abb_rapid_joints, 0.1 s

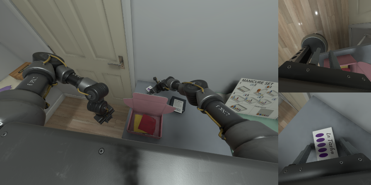R joints 65 -1 -124 35 -20 9 -87, 671 -40 18, 33 37 -87, 75 -66 0, 95. L joints 78 35 -120 137 -70 -33 69, 294 245 145, 0 0 -100, 86 -50 0, 28. Torso joints 896. Base. Head 8 56. Camera 120 10 780, 55 8 -83, 14 -99 0
T_ROB_R: MoveAbsJ [65.2,-0.5,-123.8,35.2,-19.9,9.2,-86.7], vmax, fine, tool0;
T_ROB_R: g_MoveTo 94.6;
T_ROB_L: MoveAbsJ [78.3,34.5,-120.0,137.0,-70.5,-33.0,69.0], vmax, fine, tool0;
T_ROB_L: g_MoveTo 28.5;
Set_torso [896.1];
Set_base [0.0,0.0,0.0];
Set_head [8.1,56.1];

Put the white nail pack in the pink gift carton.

T_ROB_R: MoveAbsJ [65.1,-0.6,-123.9,34.9,-19.9,9.4,-86.7], vmax, fine, tool0;
T_ROB_R: g_MoveTo 55.8;
T_ROB_L: MoveAbsJ [78.3,34.5,-120.0,137.0,-70.5,-33.0,69.1], vmax, fine, tool0;
Set_head [8.0,56.1];
